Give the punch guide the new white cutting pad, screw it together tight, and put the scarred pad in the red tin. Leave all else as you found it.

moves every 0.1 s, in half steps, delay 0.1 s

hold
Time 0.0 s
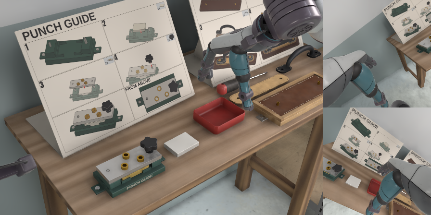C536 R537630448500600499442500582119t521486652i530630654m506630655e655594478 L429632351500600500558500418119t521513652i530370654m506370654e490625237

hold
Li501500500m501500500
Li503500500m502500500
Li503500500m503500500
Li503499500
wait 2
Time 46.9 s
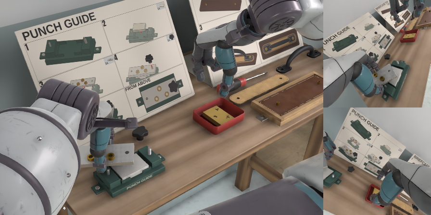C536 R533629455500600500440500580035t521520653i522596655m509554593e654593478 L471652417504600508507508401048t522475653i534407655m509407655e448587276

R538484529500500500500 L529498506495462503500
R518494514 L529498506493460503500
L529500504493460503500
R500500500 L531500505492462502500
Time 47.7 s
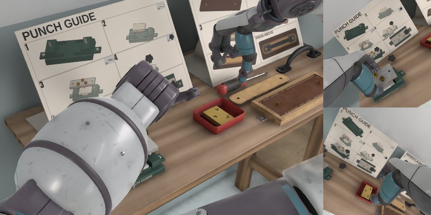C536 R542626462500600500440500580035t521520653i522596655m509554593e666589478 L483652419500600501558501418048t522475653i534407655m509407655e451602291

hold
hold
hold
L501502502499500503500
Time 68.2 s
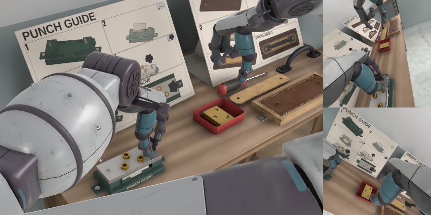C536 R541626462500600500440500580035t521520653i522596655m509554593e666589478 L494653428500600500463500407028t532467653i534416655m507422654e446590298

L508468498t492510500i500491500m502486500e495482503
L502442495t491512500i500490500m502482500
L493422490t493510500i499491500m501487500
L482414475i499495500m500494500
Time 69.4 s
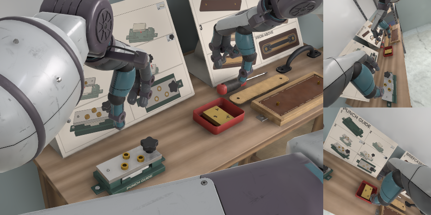C536 R542626462500600500440500580035t521520653i522596655m509554593e666589478 L485620413500600501463500407059t521482653i534402655m509403654e444572281

hold
hold
hold
hold
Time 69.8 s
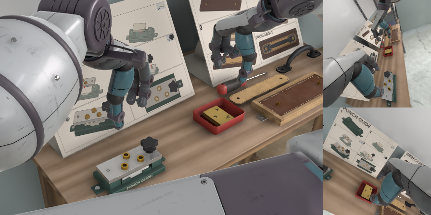C536 R542626462500600500440500580035t521520653i522596655m509554593e666589478 L485620413500600500463500407059t521482653i534402655m509403654e444572281

hold
hold
hold
hold
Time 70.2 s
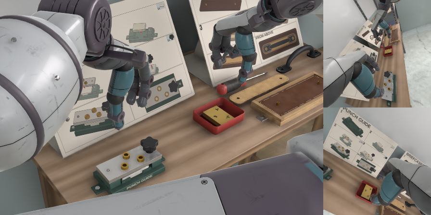C536 R542626462500600500440500580035t521520653i522596655m509554593e666589478 L485620413500600500463500407059t521482653i534402655m509403654e444572281

hold
hold
hold
hold
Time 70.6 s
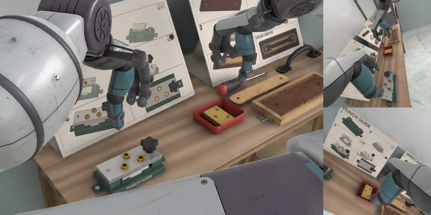C536 R542626462500600500440500580035t521520653i522596655m509554593e666589478 L485620413500600500463500407059t521482653i534402655m509403654e444572281

done
